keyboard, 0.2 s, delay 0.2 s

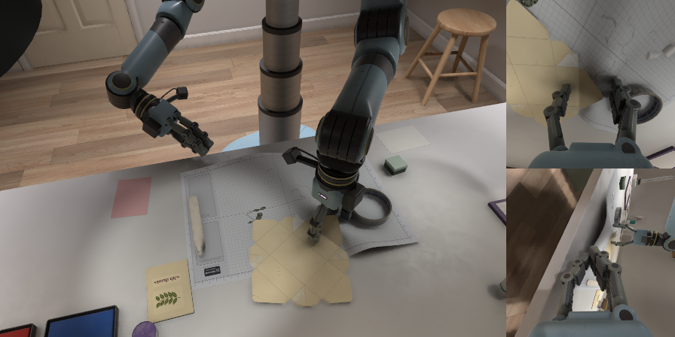R -129 545 576, 79 44 -42, 39 -90 -21, 0. L 122 573 384, 1 100 0, 70 -1 72, 68. Camera 580, -3 73 68, 100 4 0

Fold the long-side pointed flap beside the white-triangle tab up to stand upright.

L> a1 r6 s1 k5 j5 z6
